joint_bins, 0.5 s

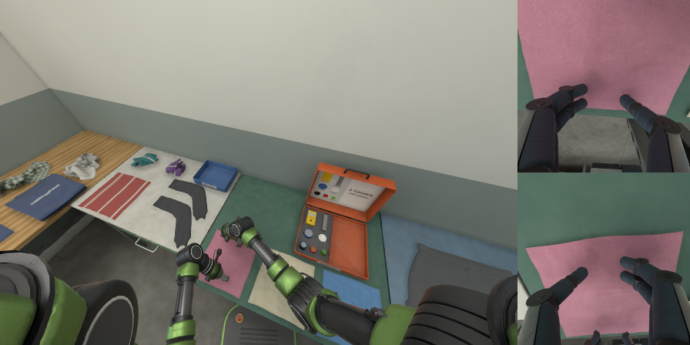R joints -42 12 73 25 -52 140, 441 151 39, 0 0 -100, -30 -95 0, 45, tips 0 -32 146, 12 31 146, -12 31 146. L joints 12 -23 108 35 -104 63, 280 202 38, 1 0 -100, -30 -95 0, 46, tips 0 32 146, 12 -31 147, -12 -31 146. Torso joints 766. Base. Camera 111 4 950, 67 3 -74, 4 -100 0

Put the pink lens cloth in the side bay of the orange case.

128 128 128 128 128 128 92 128 128 128 128 128 128 128 128 128 127 128 128 128 129 129 92 128 128 128 128 128 128 128 128 128 128 128 128 128
